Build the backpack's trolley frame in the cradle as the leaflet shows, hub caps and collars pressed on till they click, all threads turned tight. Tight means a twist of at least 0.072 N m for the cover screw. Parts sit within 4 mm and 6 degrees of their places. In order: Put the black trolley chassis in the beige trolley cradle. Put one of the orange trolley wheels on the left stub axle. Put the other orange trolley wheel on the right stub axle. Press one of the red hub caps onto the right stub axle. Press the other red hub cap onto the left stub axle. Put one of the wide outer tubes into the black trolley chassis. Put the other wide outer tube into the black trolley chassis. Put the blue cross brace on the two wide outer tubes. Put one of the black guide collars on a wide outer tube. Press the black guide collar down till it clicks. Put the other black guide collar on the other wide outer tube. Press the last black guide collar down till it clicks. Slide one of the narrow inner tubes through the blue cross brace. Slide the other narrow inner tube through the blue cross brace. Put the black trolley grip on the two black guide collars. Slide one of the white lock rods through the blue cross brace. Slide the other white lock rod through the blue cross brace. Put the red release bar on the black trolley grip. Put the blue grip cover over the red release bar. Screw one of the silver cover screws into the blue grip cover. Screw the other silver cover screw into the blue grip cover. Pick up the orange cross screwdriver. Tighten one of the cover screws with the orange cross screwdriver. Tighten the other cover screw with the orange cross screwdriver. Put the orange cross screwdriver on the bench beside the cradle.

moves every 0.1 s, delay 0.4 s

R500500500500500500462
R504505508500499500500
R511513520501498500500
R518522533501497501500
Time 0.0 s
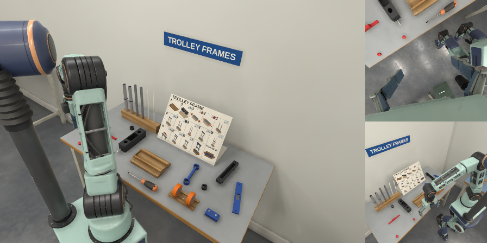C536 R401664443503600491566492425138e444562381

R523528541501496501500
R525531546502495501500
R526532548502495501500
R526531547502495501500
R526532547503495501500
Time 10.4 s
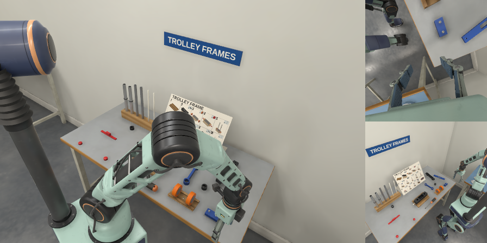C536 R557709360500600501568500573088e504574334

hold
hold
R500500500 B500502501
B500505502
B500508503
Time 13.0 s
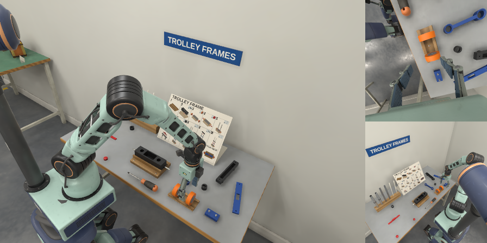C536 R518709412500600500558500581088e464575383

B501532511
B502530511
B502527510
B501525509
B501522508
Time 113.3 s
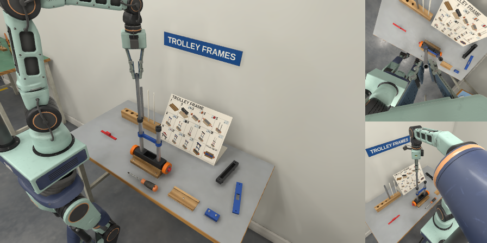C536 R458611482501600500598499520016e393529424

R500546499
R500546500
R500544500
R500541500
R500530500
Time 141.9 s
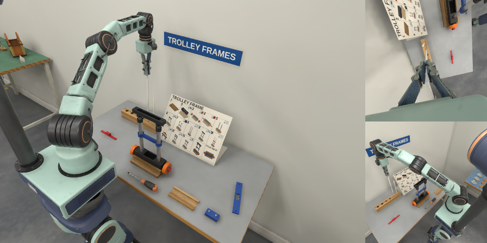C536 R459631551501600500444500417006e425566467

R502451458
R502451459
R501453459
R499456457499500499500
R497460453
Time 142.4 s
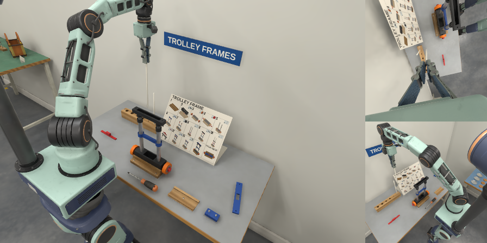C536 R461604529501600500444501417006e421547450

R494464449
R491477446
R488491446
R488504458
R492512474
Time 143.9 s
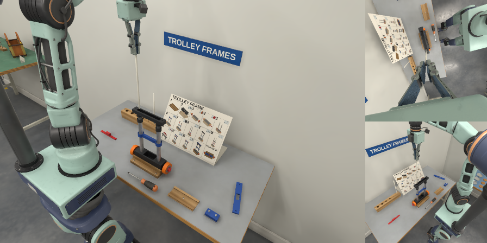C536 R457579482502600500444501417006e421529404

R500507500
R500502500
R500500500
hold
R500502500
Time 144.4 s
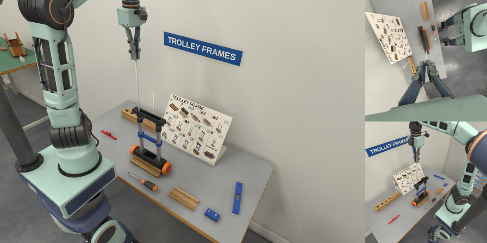C536 R457586482502600500444501417006e421528402

R500516500
R500532500
R501542500
R500545500
R500547500
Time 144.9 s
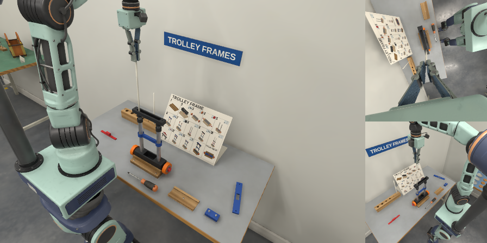C536 R457591482502600500444501417006e421528402

R500547500
R500547500
R500547500
R500546500500499500500
R500546500
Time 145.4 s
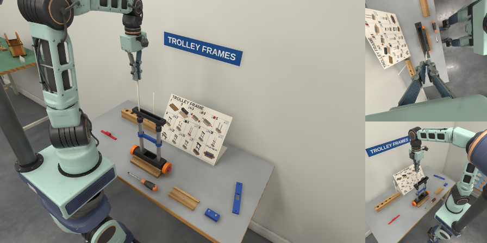C536 R457616482502600499444500417006e421529403

R499545500e494504523
R500542500
R500530500
R500518500
R500508499
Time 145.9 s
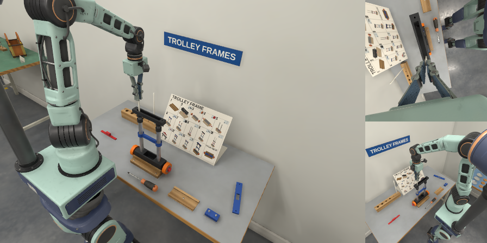C536 R457639482501600499445500416006e419530413

hold
R500499500
hold
hold
hold
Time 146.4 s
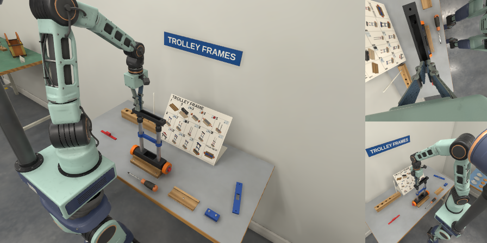C536 R457649482502600499445500416006e418531419

R500500500500500500513
hold
hold
hold
hold
hold
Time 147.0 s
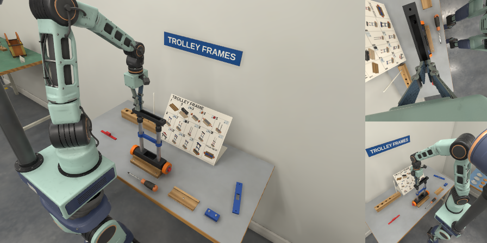C536 R457649482502600499445500416015e418531419

hold
R501487503500500500512
R502476510
R505484528
R509500547
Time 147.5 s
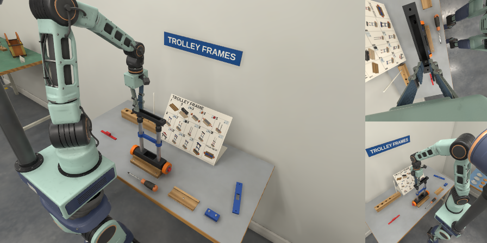C536 R457648482501600499445500416020e418531419

R511511557
R512512557
R512512556
R512512557501500501500
R511512558
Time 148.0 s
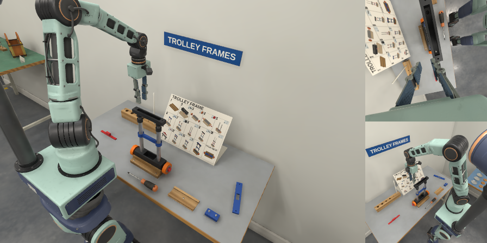C536 R460644500501600499445500416032e416537433

R511512556
R511512556
R511512553
R509514541
R506516526
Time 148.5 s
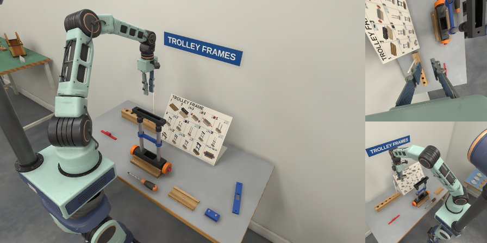C536 R465651534500600498445498416032e422556460

R503510512
R500503504
hold
hold
R501506500501500500500
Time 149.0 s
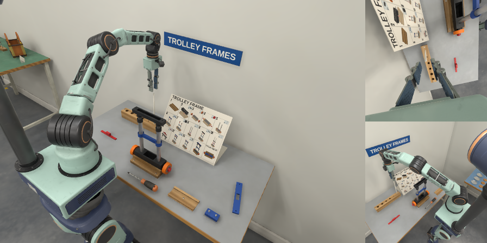C536 R468658550500600498445499416032e429575473

R501512500
R501514500
R500513500
R500511500
R500508500
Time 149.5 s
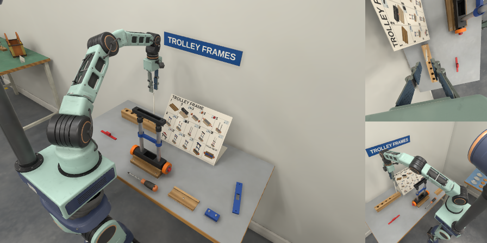C536 R468661550500600500445500416032e429575473

R500505500
hold
R500501500
R500500500500500500468
hold
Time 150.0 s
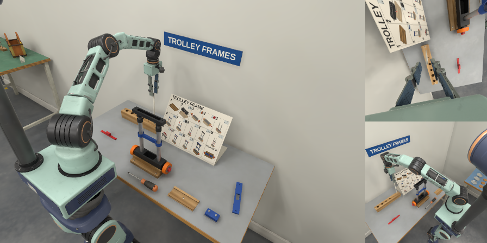C536 R468666550500600500445500416032e429576473

hold
hold
hold
hold
hold
hold
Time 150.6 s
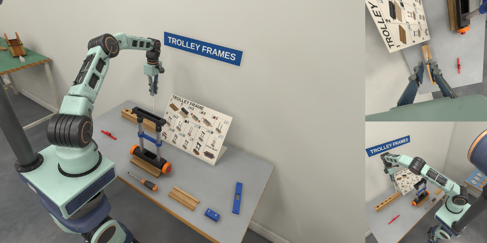C536 R468666550500600500445500416007e429576473

hold
hold
R500483500
R500466500
R500455500
R500453499
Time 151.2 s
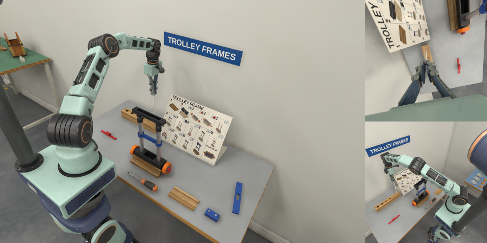C536 R468666550500600500445500416006e429576473

R501450495
R501450488
R501452474e492471480
R502452461e486461471
R502453454
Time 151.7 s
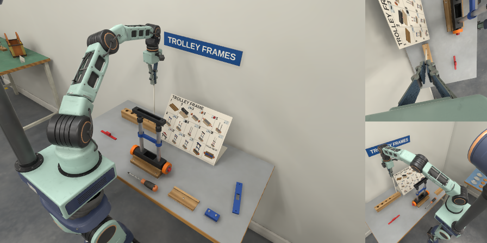C536 R468640548500600500445500416006e430570469

R502454453
R503455454
R504455454
R505454453
R506455452
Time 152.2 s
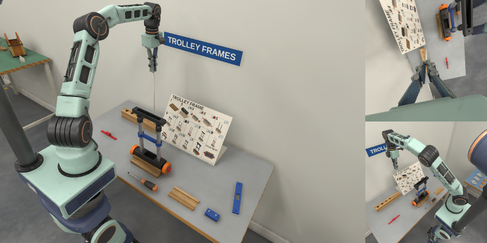C536 R470616529500600501445501416006e425550453

R508457452
R510458452
R511459448
R510464446
R510474443
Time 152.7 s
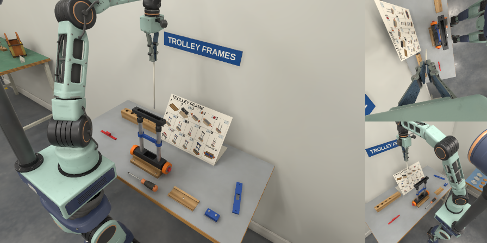C536 R474592504500600501445501416006e424537432

R510487442
R507501453
R504511470
R502510487
R501504497
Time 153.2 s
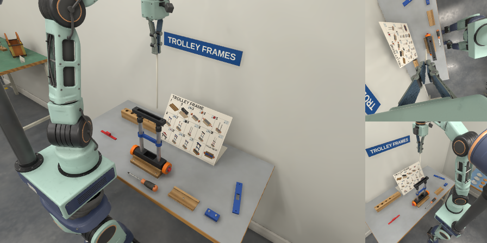C536 R481575474500600501445501416006e424530410

hold
hold
R500502500
R499505500500500499500
R499509500
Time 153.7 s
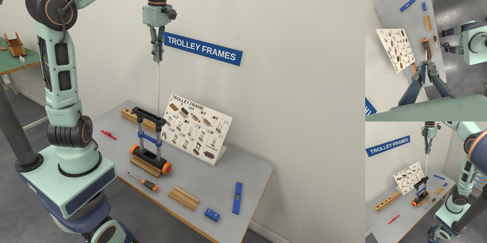C536 R482579466500600500445500416006e424529403

R500512500
R500513501
R500512501
R500507500
hold
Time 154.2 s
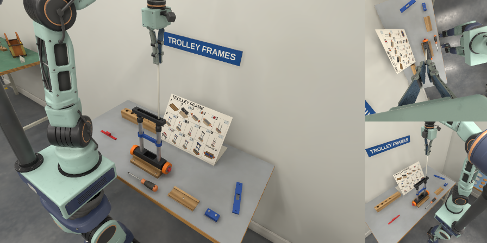C536 R482582466501600500445500416006e424528401

R500500500
hold
R500503500
R500516500
R500532500
R500542500
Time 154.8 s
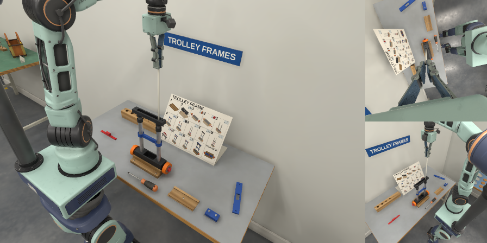C536 R482586466501600500445500416006e424528401

R500545500
R500546500
R500546500
R500546500
R500546500500500500500
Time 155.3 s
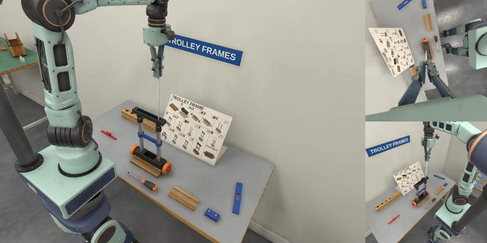C536 R482603466501600499445500416006e424528400

R500547500
R500547500
R500545500
R499541500e501505524
R500530500
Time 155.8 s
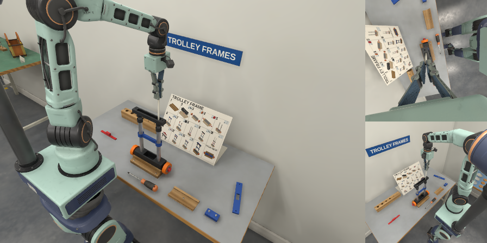C536 R482626466501600499445500416006e424529407

R500517500
R500508499
hold
hold
hold
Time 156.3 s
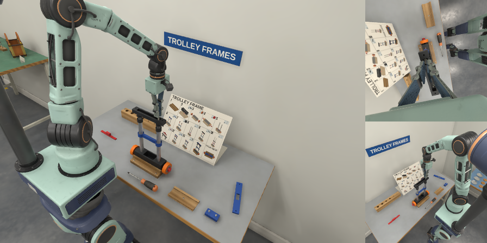C536 R482648466501600499445500416006e425531418

hold
R500500500500500500513
hold
hold
hold
hold
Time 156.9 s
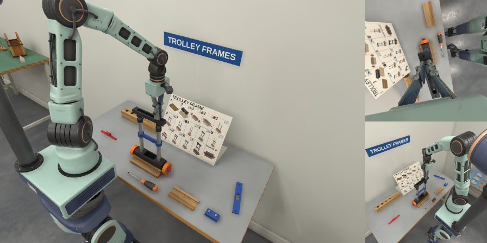C536 R482649466501600499445500416007e425531418

hold
hold
R496485503500500500516
R490473509
R474479521
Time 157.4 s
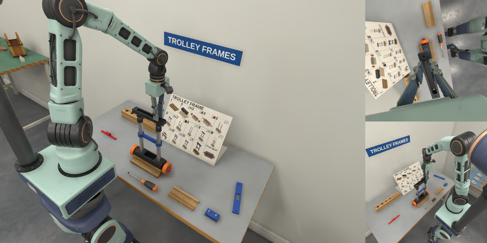C536 R482649466501600499445500416020e425531418

R458493535
R452501542
R451504543
R454505543
R455507545
